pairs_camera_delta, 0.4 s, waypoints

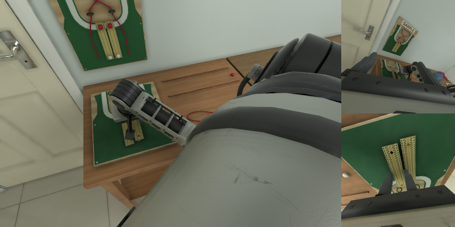R -130 28 606, -9 36 93, -95 25 -19, 30. L -339 62 199, 8 -74 67, 94 -15 -29, 110. Base. Head -52 52. Camera 1342, 0 -62 -79

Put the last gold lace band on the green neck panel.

R: position x=+0 y=+10 z=+8 rotation rx=+0.0 ry=-0.2 rz=+0.1 grip=-5 | L: position x=+0 y=+0 z=+0 | base forward=+0 left=+0 turn_left=+0.0 | head pan=+0.1 tilt=-0.1
